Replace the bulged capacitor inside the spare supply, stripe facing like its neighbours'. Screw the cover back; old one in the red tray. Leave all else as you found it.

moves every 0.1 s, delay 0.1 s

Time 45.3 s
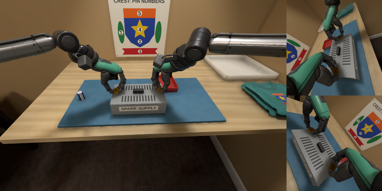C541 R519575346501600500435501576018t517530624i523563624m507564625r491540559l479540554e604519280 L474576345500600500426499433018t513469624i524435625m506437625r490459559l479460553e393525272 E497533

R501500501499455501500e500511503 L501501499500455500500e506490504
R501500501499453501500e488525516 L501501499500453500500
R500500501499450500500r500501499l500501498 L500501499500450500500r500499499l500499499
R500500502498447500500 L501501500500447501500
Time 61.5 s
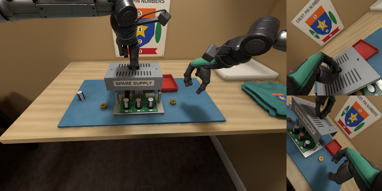C541 R548567339500600500462500592036t515521624i524572626m506572625r490540566l479539559e621524259 L491557364501600499505499400009t515466624i524442625m506441625r490458556l478458551e425510287 E497533

L484517544501500499500e516517512
L489530531
L494539518
L497538507
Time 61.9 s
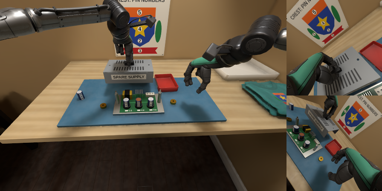C541 R548567339500600500462500592036t515521624i524572626m506572625r490540566l479539559e621524259 L485566380501600499505499400009t515466624i524442625m506441625r490458556l478458551e429518291 E497533

L499530501
L500521499
L501515500
L500508500501500500500
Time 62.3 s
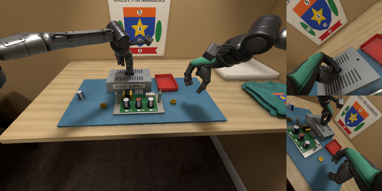C541 R548567339500600500462500592036t515521624i524572626m506572625r490540566l479539559e621524259 L485579381501600500505500400009t515466624i524442625m506441625r490458556l478458551e429523292 E497533

hold
L500501499
Le501498500
hold
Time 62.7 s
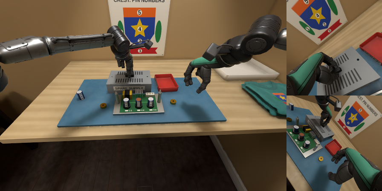C541 R548567339500600500462500592036t515521624i524572626m506572625r490540566l479539559e621524259 L485580381501600501505501400009t515466624i524442625m506441625r490458556l478458551e429523292 E497533

R500500500
hold
hold
L500499500
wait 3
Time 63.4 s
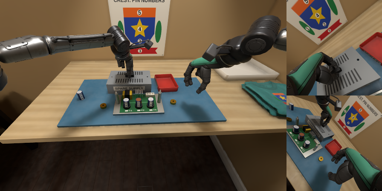C541 R548567339500600500462500592036t515521624i524572626m506572625r490540566l479539559e621524259 L485580381501600501505500400009t515466624i524442625m506441625r490457556l478458551e429523292 E497533

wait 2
Lt503487496r500499500
hold
Ri500499500 Lm500505498
R495500500t500502500i500498500m500499500 L500500500t501494498i499503499m500502499
R486501500t501507499i500496499m500497499r500500498l500500499 Lt499500500i500499500m499500500r500501500
R473502500500499500500t500502500i500499500m500499500r499500500l500500501 Lt500501500m500499500
R461503500500498500500t500499500i500501500r500500501 Lt500502500i500498500m500498500
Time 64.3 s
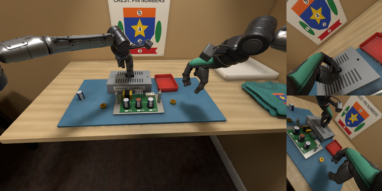C541 R544567339500600500462500592030t515525624i524569625m506571625r490540565l479539559e618522263 L485580382501600501505501400012t515467624i524441626m506440625r490457556l478458551e429523292 E497533

R452504501500497500500l500500501e474486531 L499495499t500502500i500498500m500498500
R446504501500497500500e469484533 L498488499t500500499i500499500m500500499
R444504500500498500500i500501500e466487533 L491483496500498500500t500505500i500494500m500495500r500500501l500501501
R444504500500498500500e463491532 L480483490500495500500t500510500i500489500m500489500r500501502
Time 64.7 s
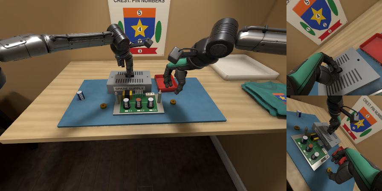C541 R523569339500600500458500591033t515523624i524571625m506571625r490540566l478539560e606516277 L484577381501600501505501400015t515468624i524439625m506439625r490458556l478458551e427521291 E497533

R447504500501497500500e462492528 L468489484500493500500t500512501i500488500m500487501r500501506l500501504
R450505500501497500500e462493524 L460498481499492500500r500501504l501503505
R462507500 L456503479499492500500t500504500i500496500l501501506
R477510500500499501500 L455505478499492500500m500499500r500500502
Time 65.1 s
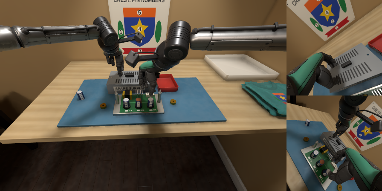C541 R501572339501600500454501589034t515523624i524572625m506571625r490540566l478539560e590514288 L470574375501600501516500401039t515480625i524426626m506426626r490459561l478461555e413518285 E497533

R491509500 L456505478499491501500l500499503
R498504500 L457505479499491501500r500500502l500500502e469499477
L456505479499492501500r500500502e470499475
L455504479499492501500r500500502e472501475
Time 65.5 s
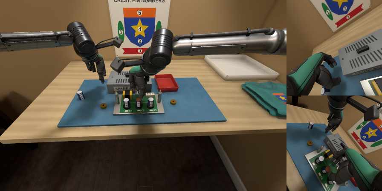C541 R497575339500600499454501589034t515523624i524572625m506571625r490540566l478539560e588515289 L450576365501600501528500404040t515480624i524426626m506426626r490459563l478461559e399518275 E497533

L459505480499492500500r500500502
L464504483500493500500
L472504486499495501500r500501501
L481501491499496501500
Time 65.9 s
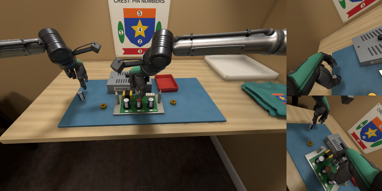C541 R497575340500600499454500589034t515523624i524572625m506571625r490540566l478539560e588515289 L434578358500600501539500408040t515480624i524426626m506426626r490459565l478461559e390520266 E497533

L490501495
hold
hold
hold
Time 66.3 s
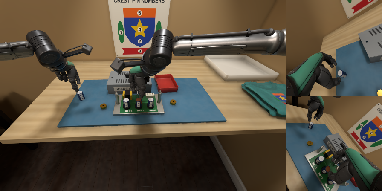C541 R497575340500600500454500589034t515523624i524572625m506571625r490540566l478539560e588515289 L430578356500600500541500409040t515480624i524426626m506426626r490460566l478461559e388521264 E497533

hold
R500507498 L500507500i500501500m500501500
R499514497t500504500i500498500m500498500r500500499l500500499 L499514499500499500500t501493499i499504499m500504499r500500499
R499518497t500500501i500499500m500500501r500500499 L499519499t500498500i500502500m500502500r500499500
R499519498t500504500i500497500m500498500 L500519500t500493499i500503499m500503499r500500499
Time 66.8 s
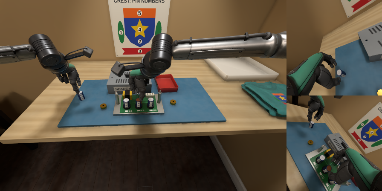C541 R497579339500600500454500589031t515524624i524571625m506570625r490540566l478539560e588517290 L429582355500600500542500409035t515478624i523428625m506428625r490460565l478461559e388523265 E497533

R500517499t500501500m500498500r500500501l501500500 L500518500t500500501i500501500m500502500r500500501e500503503
R500514499t500505500i500495500m500494500r500500501e499503502 L500514500t500495500i500506500m500507500e502501502
R500508499501500500500i500495500 L500507499t500492501i500510501m500510501
Rt500504500i500495500m500495500 Lt500496500m500504500
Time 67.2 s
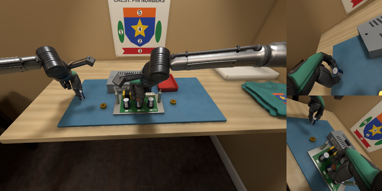C541 R496585338500600499454501589024t515527624i524567625m506567625r490540566l479539559e588518291 L429589355500600500542500409027t515474624i524432625m506432625r490460566l478461559e388523265 E497533

Rt500501500i500495500m500495500 Lt500496500i500505500m500505500
Rt500506498i499497499m500496498r500500499 L500500500t501493497i499504498m500504498r500500499
Rt501517495i499493498m500491496r500500497l500500498 Lt502482494i499508497m500508497r500500497l501500498
Rt503527490i498489496m499487494l500500497 L500499500t502479493i498509497m500508496
